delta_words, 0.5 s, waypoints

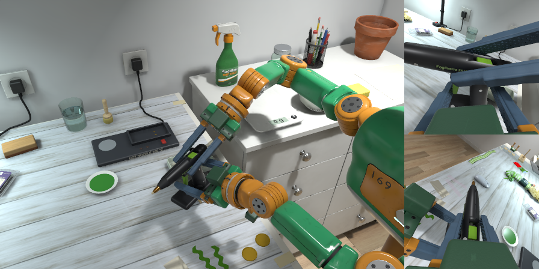R -37 512 543, -64 57 -51, -75 -33 57, 31. L -30 563 566, -65 37 67, 57 -34 75, 63. Camera 682, 0 62 78, 100 0 0

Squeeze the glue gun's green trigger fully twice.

R left 1 near 1 tipaway 0 close 31 L left 3 down 2 near 4 tipaway 0 open 3
